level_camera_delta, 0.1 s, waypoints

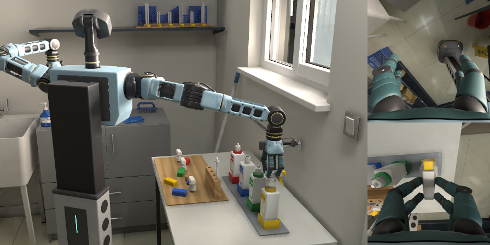R 332 604 1392, 0 100 0, 12 0 -99, 20, tips 19 -17 132, 19 18 132, -19 18 131, -19 -18 131. L -688 404 2080, 0 100 0, 95 0 -31, 112, tips 19 66 131, 19 -66 131, -19 -66 131, -19 66 131. Base. Camera 840, 0 28 96, 100 0 0

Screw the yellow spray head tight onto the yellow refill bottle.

R500502500500594500482t500515494i500480491m500480491r500518492 L500500500
